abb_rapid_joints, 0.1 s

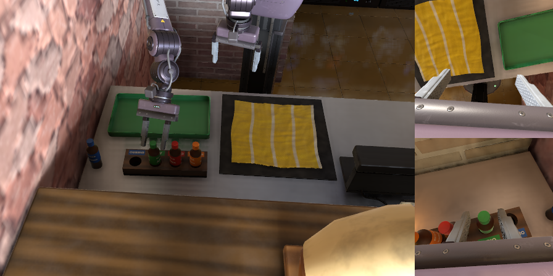R joints 99 24 -117 66 -36 -11 -52, 776 -152 118, 70 8 -71, 11 -99 0, 46. L joints 135 2 -123 81 -68 48 165, 512 5 258, 0 0 -100, 0 -100 0, 110. Torso joints 771. Base. Camera 1443 202 991, -64 -19 -75, -31 95 3
T_ROB_R: MoveAbsJ [99.2,24.3,-117.3,65.7,-35.9,-10.8,-52.2], vmax, fine, tool0;
T_ROB_R: g_MoveTo 46.2;
T_ROB_L: MoveAbsJ [134.7,2.5,-123.3,81.2,-67.6,48.4,164.9], vmax, fine, tool0;
T_ROB_L: g_MoveTo 110.0;
Set_torso [771.4];
Set_base [0.0,0.0,0.0];

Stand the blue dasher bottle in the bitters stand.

T_ROB_R: MoveAbsJ [100.5,24.5,-116.7,66.1,-37.3,-10.3,-52.0], vmax, fine, tool0;
T_ROB_L: MoveAbsJ [134.7,2.5,-123.2,81.2,-67.6,48.4,165.0], vmax, fine, tool0;
Set_base [0.1,-0.1,0.0];
